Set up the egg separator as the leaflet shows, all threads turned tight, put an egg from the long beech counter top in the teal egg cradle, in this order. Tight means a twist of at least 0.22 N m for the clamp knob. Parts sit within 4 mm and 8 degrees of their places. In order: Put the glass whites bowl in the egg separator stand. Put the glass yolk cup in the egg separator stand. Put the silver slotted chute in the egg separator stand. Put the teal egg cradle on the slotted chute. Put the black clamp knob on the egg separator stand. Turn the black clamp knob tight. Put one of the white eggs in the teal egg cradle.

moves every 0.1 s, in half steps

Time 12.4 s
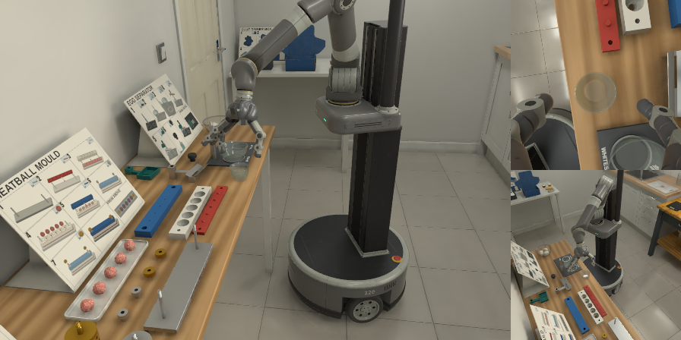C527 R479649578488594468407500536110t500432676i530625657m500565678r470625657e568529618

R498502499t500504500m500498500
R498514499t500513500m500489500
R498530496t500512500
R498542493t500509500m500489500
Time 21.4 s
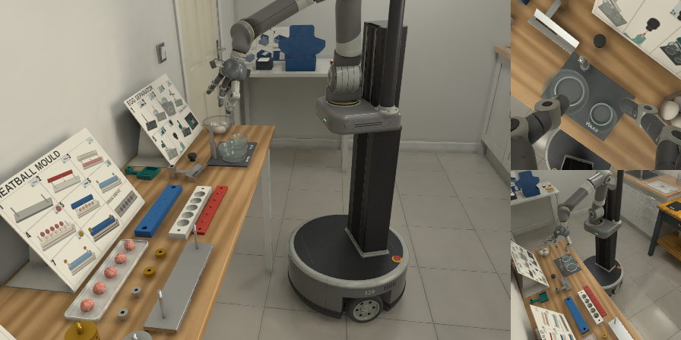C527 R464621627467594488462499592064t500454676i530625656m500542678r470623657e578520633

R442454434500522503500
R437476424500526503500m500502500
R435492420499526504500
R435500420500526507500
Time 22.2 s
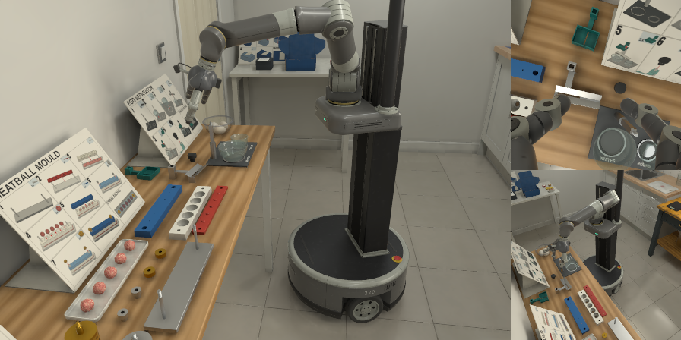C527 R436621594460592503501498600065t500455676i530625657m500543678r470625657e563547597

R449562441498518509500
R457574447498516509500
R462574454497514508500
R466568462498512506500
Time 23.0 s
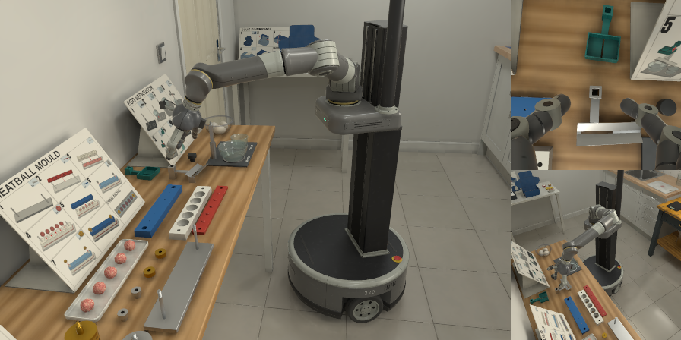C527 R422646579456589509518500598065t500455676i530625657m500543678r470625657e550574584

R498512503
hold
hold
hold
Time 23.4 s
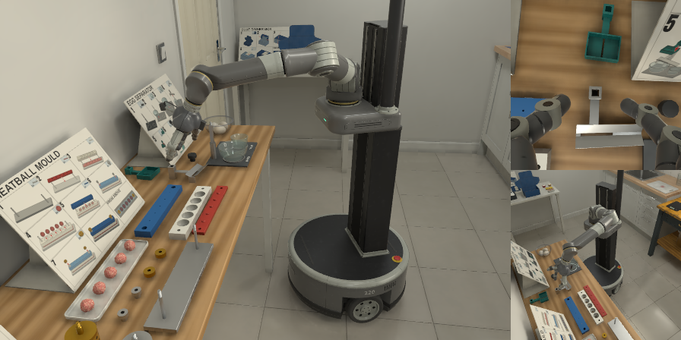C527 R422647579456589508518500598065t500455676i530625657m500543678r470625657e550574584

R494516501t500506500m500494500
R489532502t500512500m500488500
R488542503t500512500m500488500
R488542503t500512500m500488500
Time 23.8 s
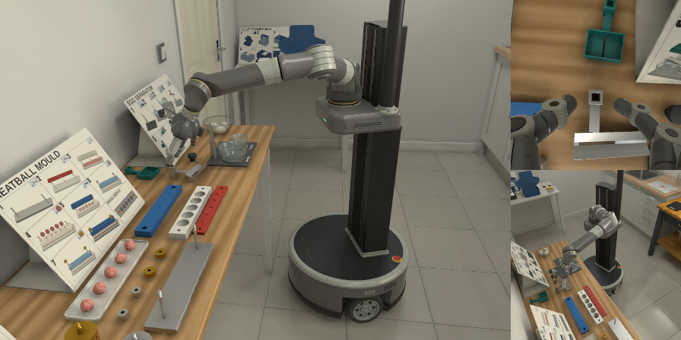C527 R420653579456589508518500598047t500463676i530625657m500534678r470625657e548577584

R489540504t500512500m500488500
R490538503t500512500m500488500
R494530501t500512500m500489500
R496522502t500503499i500499501m500496499r500499501
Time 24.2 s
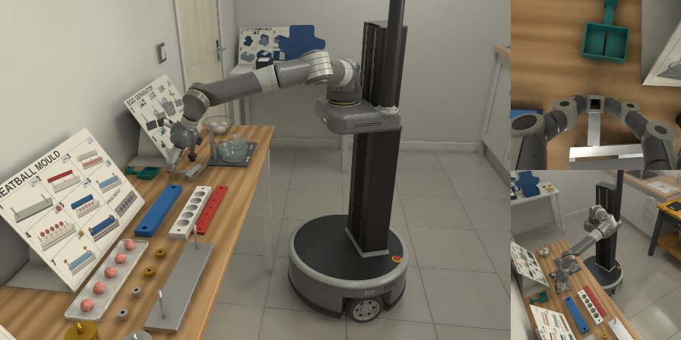C527 R418662579456589508518500598020t500477676i530625657m500520678r470625657e545582583

Rt500509497i500495505m500486495r500494505
R500504500t500516493i500493506m500474488r500493506
Rt500521491i500493506m500468484r500493506
R500500500t500521491i500492506r500492506
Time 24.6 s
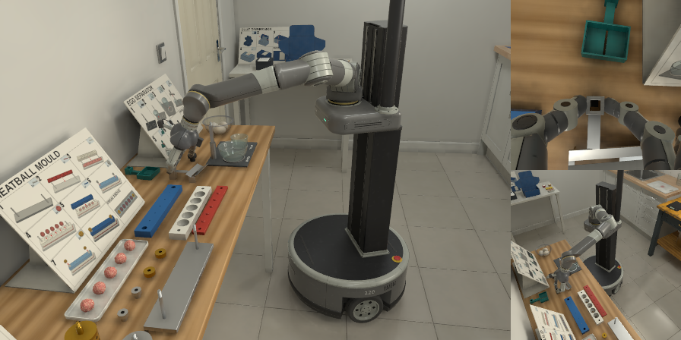C527 R418663579456589508518500598017t500478675i530618663m500518677r470618663e545582583

Rt500521491i500492506m500469484r500492506
Ri500492506m500469485r500492506
R500496500i500492505r500492505
R503480500i500492505r500492505
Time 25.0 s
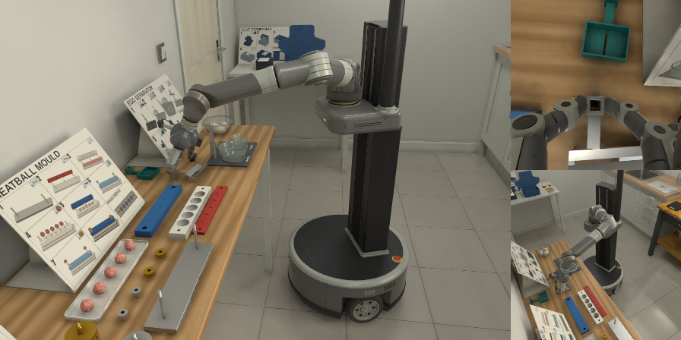C527 R418663579456589508518500598017t500478675i530608670m500518677r470608670e545582583

R508460499i500494504r500493504
R516438499i500493504r500492504
R519420505
R517406511i500498501r500494503
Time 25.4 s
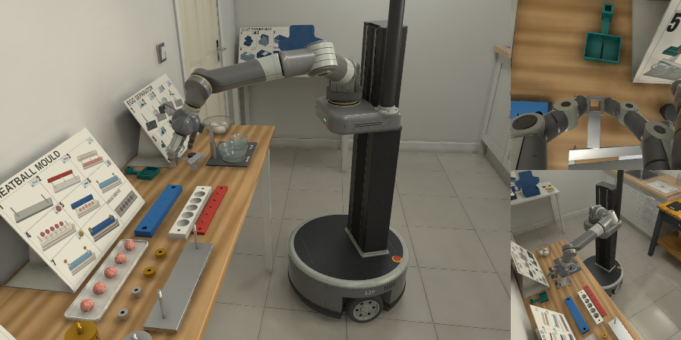C527 R421648580455589508518500598016t500478675i530600674m500518677r470599674e549575584

R518400516i500498501r500495502e522456511
R517398518e519456515
R515398519
R516398522
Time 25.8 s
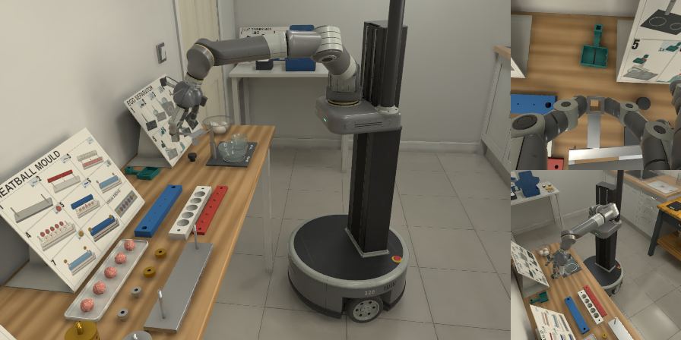C527 R425625584455589508518500598016t500478675i530600675m500518677r470595676e554564588

R519400522
R522402524
R526410532
R543440553
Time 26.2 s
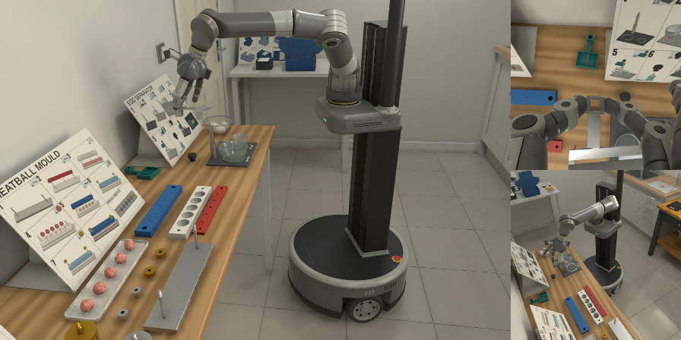C527 R430605590455589508518500598016t500478675i530599675m500518677r470595676e558553594

R559476570
R567498576500498500500e571460516
R566512575e566466515
R558534566e553474516
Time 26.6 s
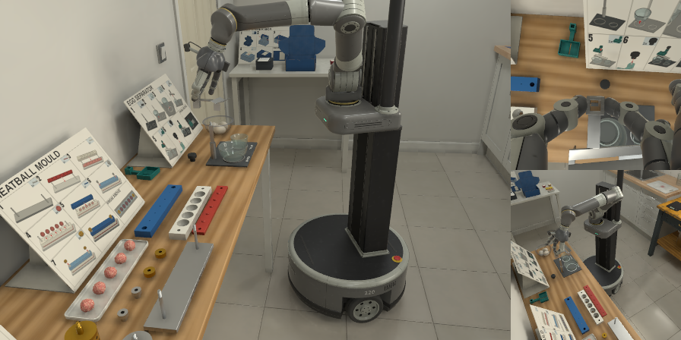C527 R445606607454589507516501599016t500478675i530599675m500518677r470595676e573543598

R548550556
R536554542
R524548528
R512540514
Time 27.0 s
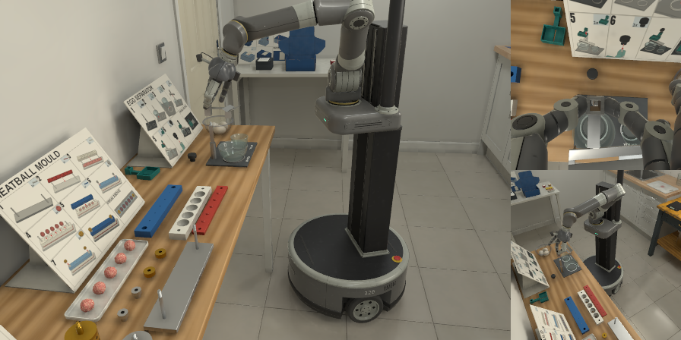C527 R452617615455589507517501599016t500478675i530599675m500518677r470595676e580540600

R505530504501500498500
R502516501
hold
hold
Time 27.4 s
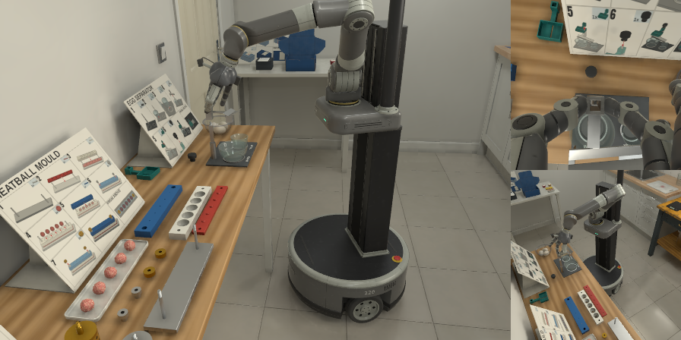C527 R452620615455589507517500599016t500478675i530599675m500518677r470595676e580541599

hold
R500512500502500497500
R500524500505500494500
R498528499
R500528500
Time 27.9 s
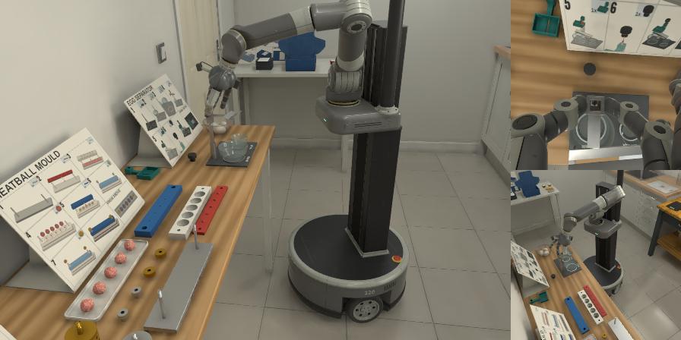C527 R452624615458590509516497599016t500478675i530599675m500518677r470595676e577543597

R502530501
R500536503
R500548500
R500556500
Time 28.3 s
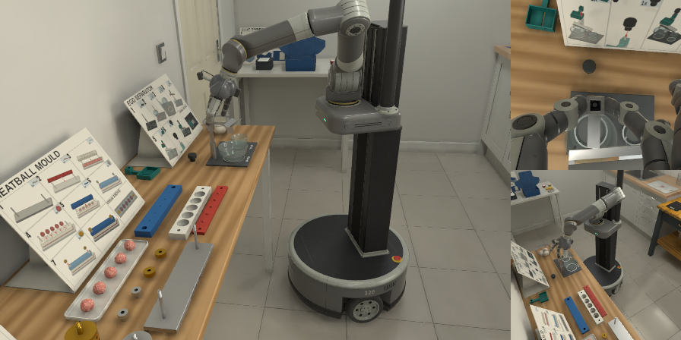C527 R452633615458590509517498599016t500478675i530599675m500518677r470595676e575545596

R500550500
R502540501
R502530501
R500522500
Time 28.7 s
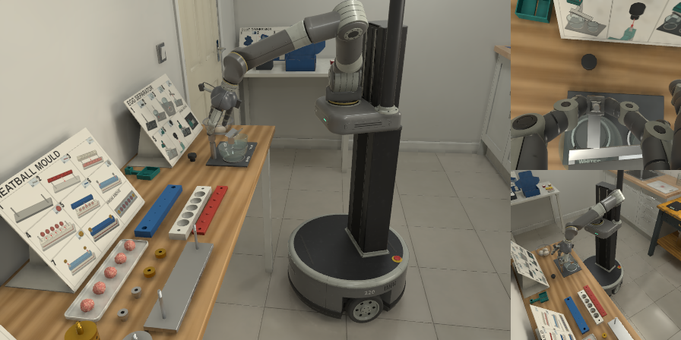C527 R452643615458590509516498599016t500478675i530599675m500518677r470595676e573548594

R500510500
hold
hold
Rt500511496m500483493
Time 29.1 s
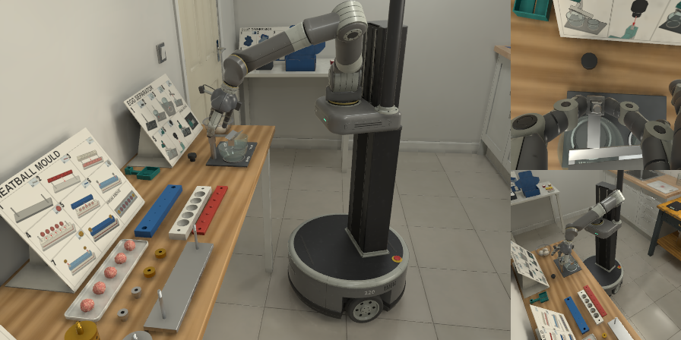C527 R452644615458590509517498599016t500478675i530599675m500518677r470595676e573548594

Rt500501500m500499500
Rt500498500m500501500
Rt500497500m500502500
Rt500496500m500503500
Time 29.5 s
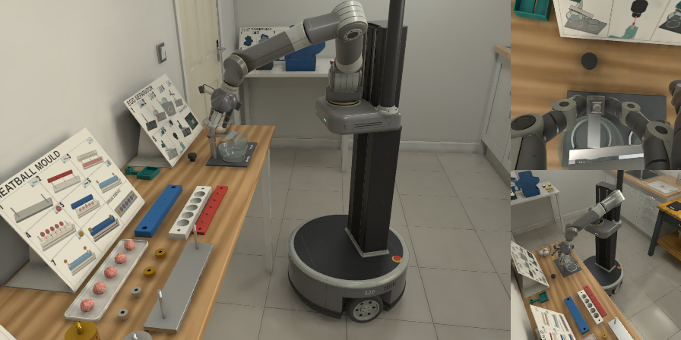C527 R452644615458590509517498599022t500476675i530599675m500521678r470595676e573548594

Rt500492500i500507496m500508500r500508496
Ri500515491m500508500r500516491
Ri500516490r500517491
Ri500513491r500516490
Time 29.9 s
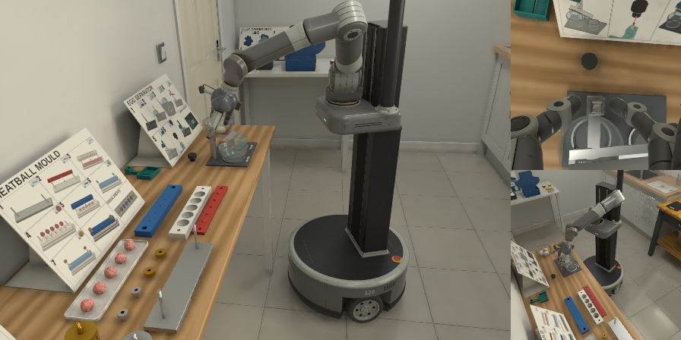C527 R452644615458590509517498599037t500469675i530614666m500529678r470611668e573548594

Ri500508493r500513491
Rt500500501i500506494r500511491
Ri500507494
Ri500506495r500504496
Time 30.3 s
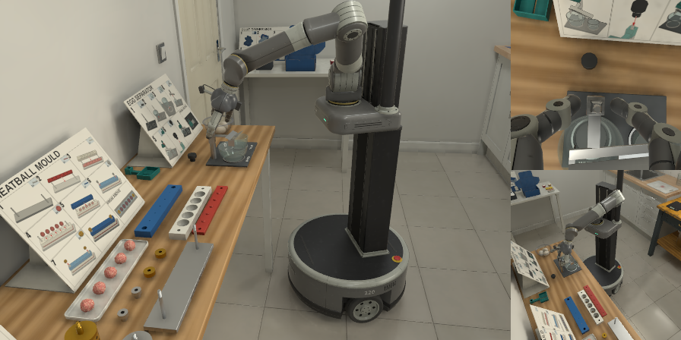C527 R452644615458590509517498599038t500468676i530623658m500529678r470623658e573548594

Rr500502498
hold
R500488500
R500468500
R502446501
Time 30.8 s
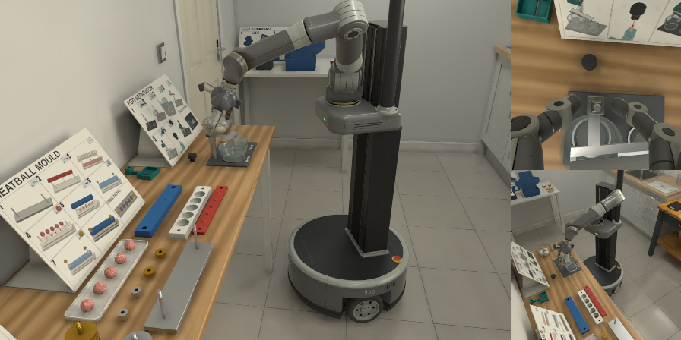C527 R452641615458590509517498599037t500468676i530624657m500529678r470624657e574547594

R500430500
R500426500
R499432502
R499442502r500501500
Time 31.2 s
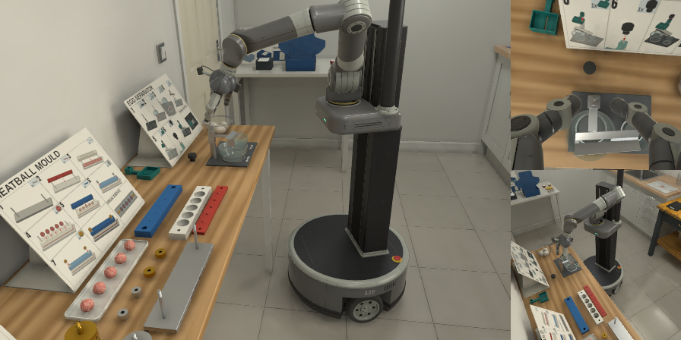C527 R452625615458590509516498599037t500469676i530624657m500529678r470624657e577543598

R499456502
R500472500
hold
hold
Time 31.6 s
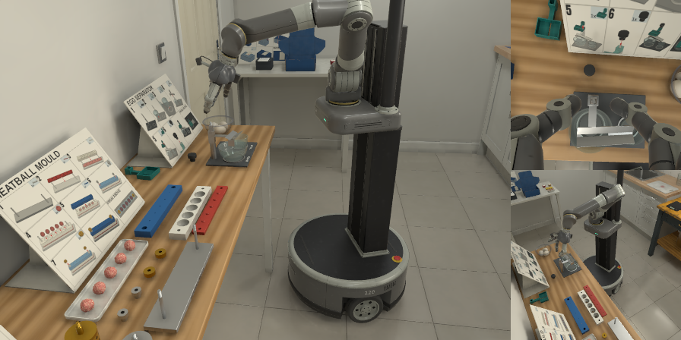C527 R452619615458590509517498599037t500469676i530624657m500529678r470625657e578541599

hold
B500500502
B500500507
B500500514
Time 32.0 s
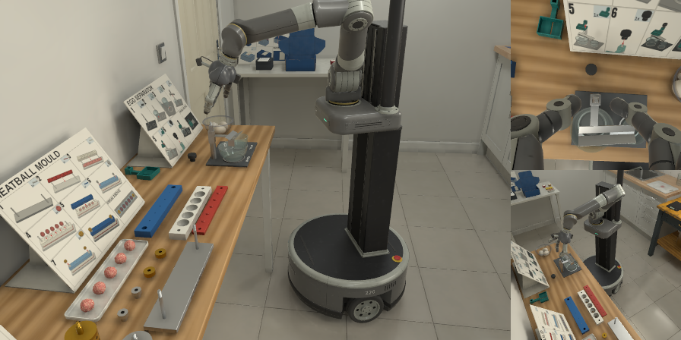C527 R453619613458590509515498599037t500469676i530624657m500529678r470625657e579541599

B500500522
R501498498 B500500530
B500500537
R501500498 B500500543
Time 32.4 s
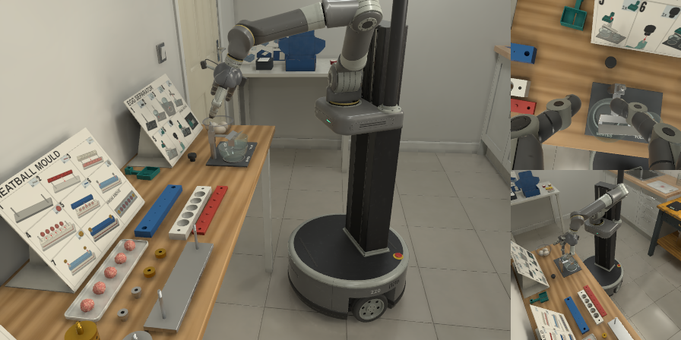C527 R459619599457590504505498600037t500469676i530624657m500529678r470625657e585541597

B500500550
B500500556
B500500561
B500500565
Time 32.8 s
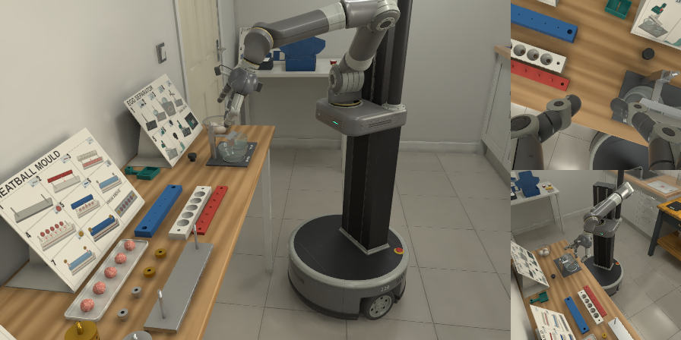C527 R471619578457590498490498599037t500469676i530624657m500529678r470625657e598541595

R501500498 B500500569
B500500573
B500500577
B500500579
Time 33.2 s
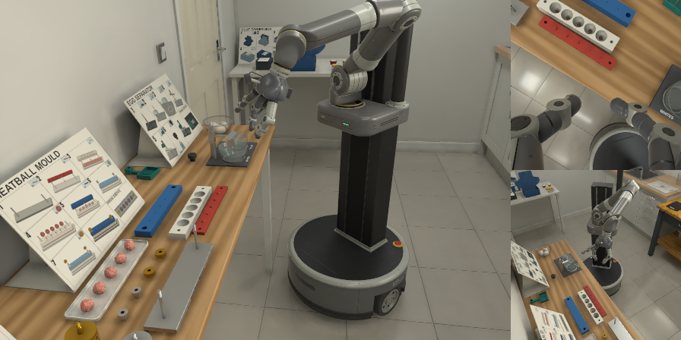C527 R499619547459590487465498594037t500469676i530624657m500529678r470625657e614542596

B500500581
B500500581
B500500581
B500500582
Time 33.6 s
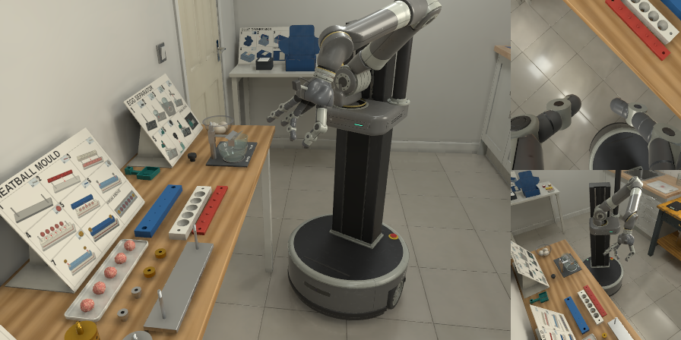C527 R532619525463590477443497582037t500469676i530624657m500529678r470625657e632542602

B500500580
B500500578
B500500576
B500500572
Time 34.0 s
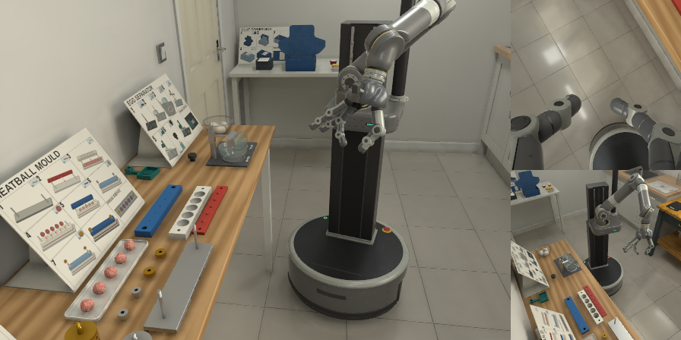C527 R564619514469590470427497568037t500469676i530624657m500529678r470625657e647542611

B500500568
B500500564
B500500559
B500500553
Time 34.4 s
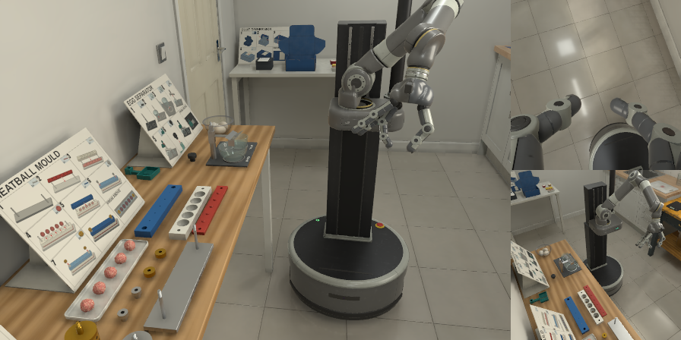C527 R599619510476590464414497550037t500469676i530624657m500529678r470625657e658542621

R497498500 B500500547
B500500541
B500500534
B500500527
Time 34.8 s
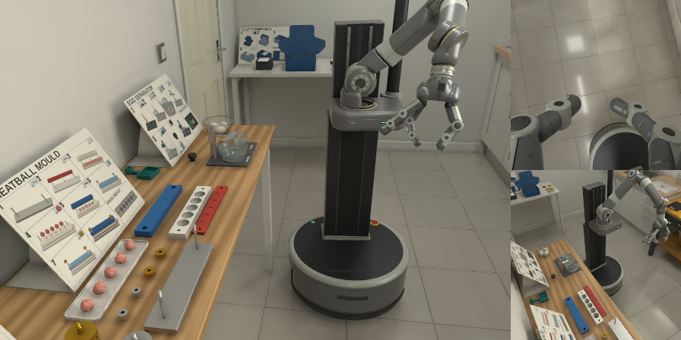C527 R618619511481590461408497540037t500469676i530624657m500529678r470625657e663542629

R498500499 B500500520
B500500512
R497500500
hold
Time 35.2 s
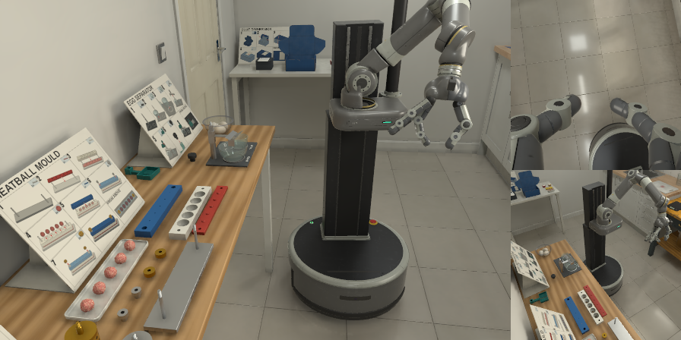C527 R622619511482590461407497537037t500469676i530624657m500529678r470625657e665542631

hold
hold
hold
B505500500
B515500500
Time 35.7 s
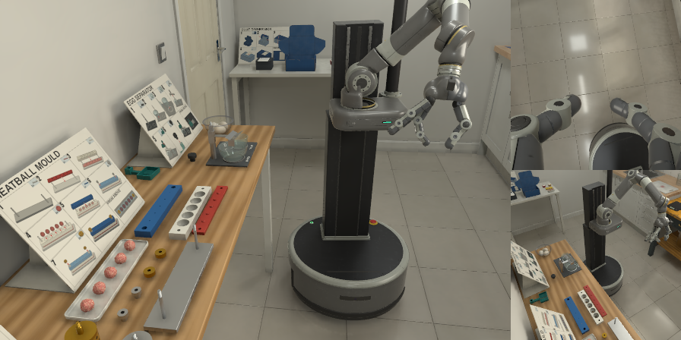C527 R622618511482590460407498537037t500469676i530624657m500529678r470625657e664541631

B526500500
B536500500
B544500500
B551500500
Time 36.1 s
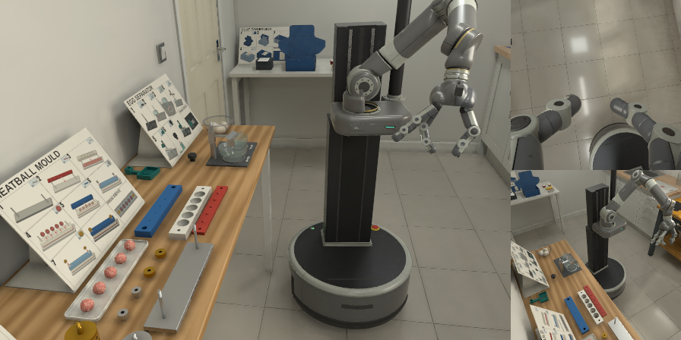C527 R621618496482590460407498537037t500469676i530624657m500529678r470625657e664541616

B557500500
B562500500
B565500501
B565500501
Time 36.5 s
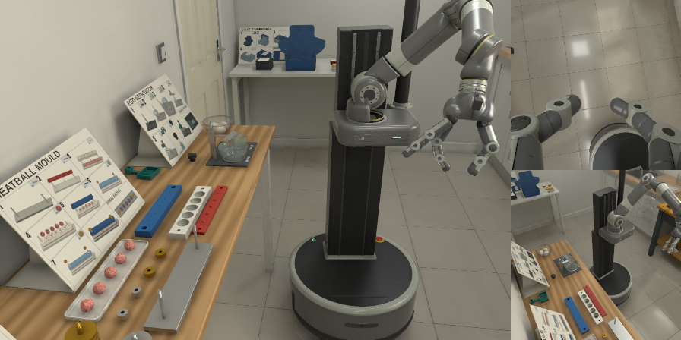C527 R620619468482590461407498537037t500469676i530624657m500529678r470625657e662541589

B564500500
B562500500
B558500500
B552500500
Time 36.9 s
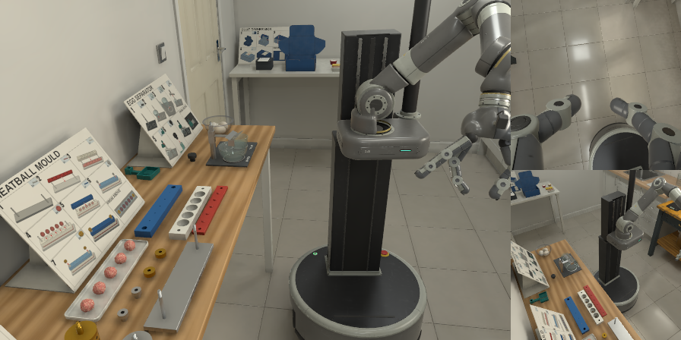C527 R619619441482590461407498536037t500469676i530624657m500529678r470625657e661541561

B544500500
B536500500
B527500500
B516500500
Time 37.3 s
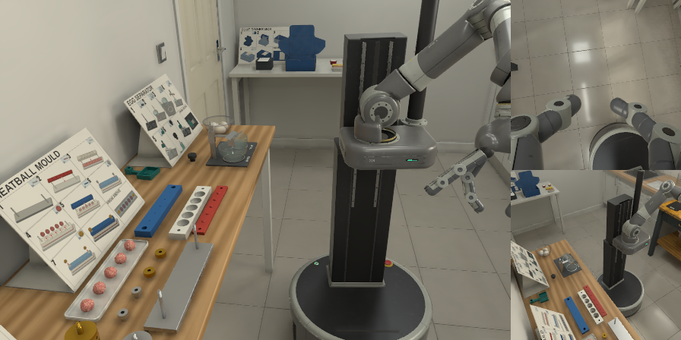C527 R618619424482590461407497536037t500469676i530624657m500529678r470625657e660541545

hold
B501500496
B501500490
B503500482
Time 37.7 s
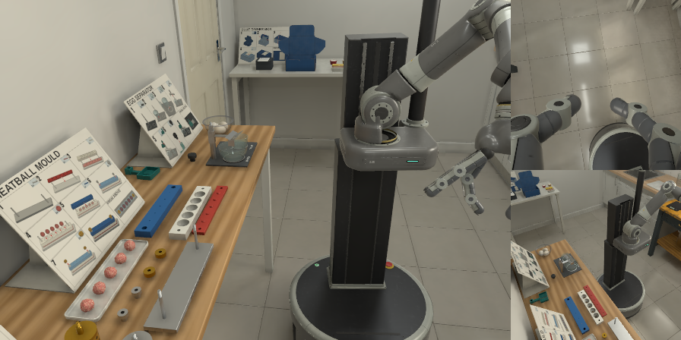C527 R616618422482590461407498538037t500469676i530624657m500529678r470625657e659541542

B504500475
R497500500 B505500469
B505500462
B506500456
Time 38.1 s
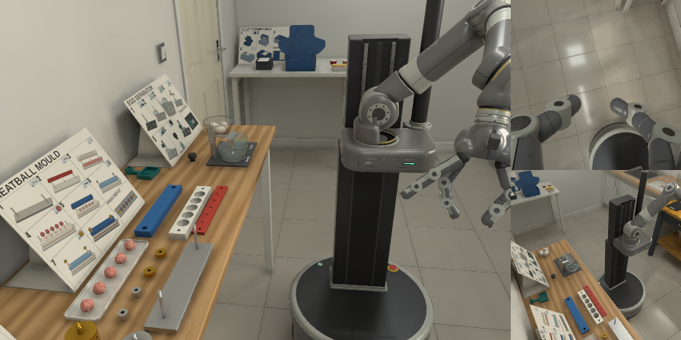C527 R600619419478590463411497546037t500469676i530624657m500529678r470625657e655541534

R497500500 B508500450
B509500445
B509500440
B510499435
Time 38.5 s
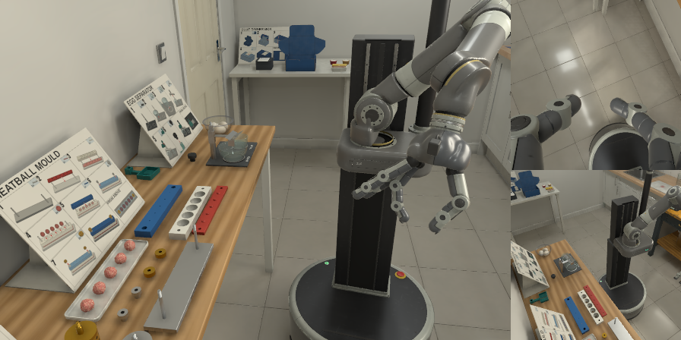C527 R572619417472590467420498560037t500469676i530624657m500529678r470625657e646541521

B511499431
R497500498 B512499428
B512499425
B512499422
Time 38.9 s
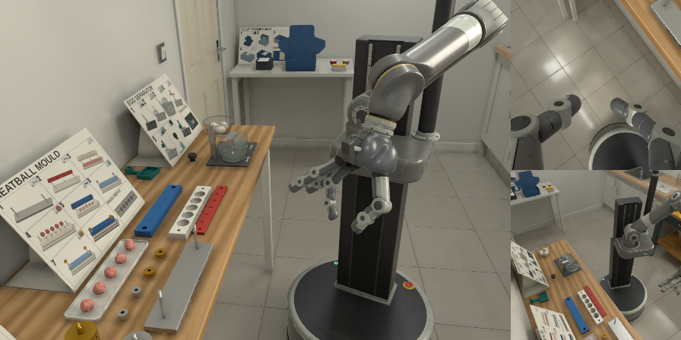C527 R536619421465590474436497577037t500469676i530624657m500529678r470625657e631541506

B512499420
B513499418
R499500502 B513499418
B513499418
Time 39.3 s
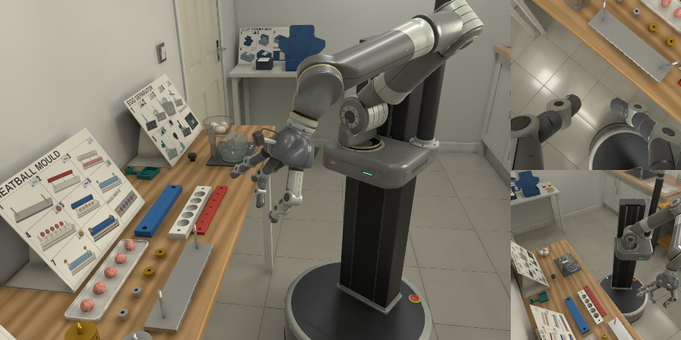C527 R497619436460590483457498590037t500469676i530624657m500529678r470625657e610541495

B513499418
B513499420
B512499421
B512499424
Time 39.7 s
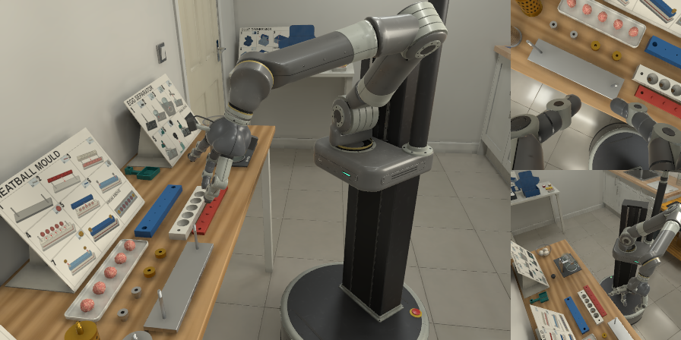C527 R463619460457590494481498598037t500469676i530624657m500529678r470625657e587541489

B512499427
B511499430
B510499433
B510499438
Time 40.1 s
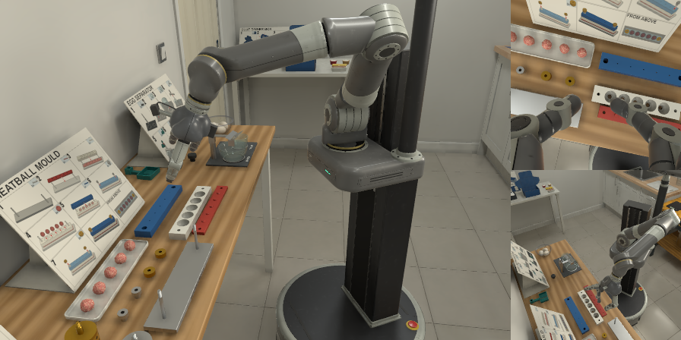C527 R439619487457590503503498600037t500469676i530624657m500529678r470625657e567541488

B509499443
R501500498 B508499448
B507499454
B506499460
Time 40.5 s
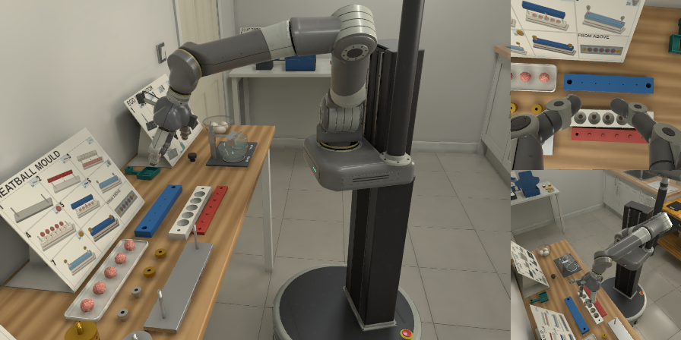C527 R427619508458590510518498598037t500469676i530624657m500529678r470625657e552541490

B505499466
B504499473
R501498498 B503499480
B502500486
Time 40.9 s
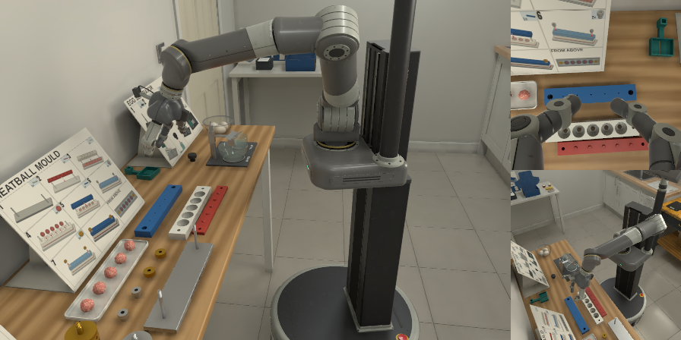C527 R420619524459590514528498596037t500469676i530624657m500529678r470625657e544541493

R501500498 B501500492
hold
R501500498
hold
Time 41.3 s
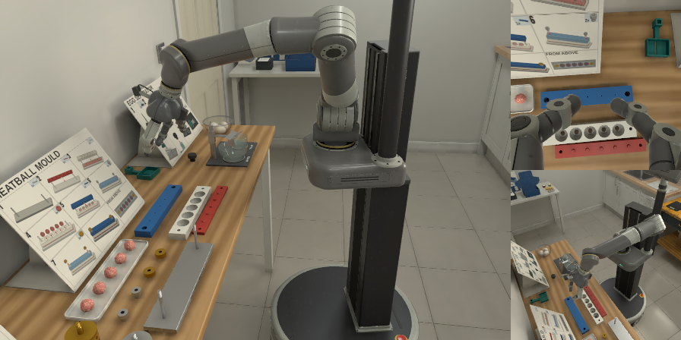C527 R420619525459590515529498596037t500469676i530624657m500529678r470625657e543541493

hold
R498502503500502500500t500499500m500501501
R491508516497512498500t500491500m500509501
R481518531492526497500t500482500m500518500
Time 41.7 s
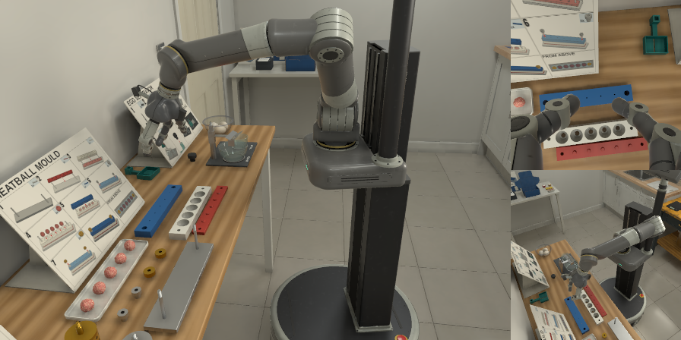C527 R419620528461591516536499593046t500465676i530624657m500534679r470625657e541542492

R468530551488542493500t500475500m500524500
R459536567484554491500t500477500m500522500
R453542578485562493500
R451546584485566493500
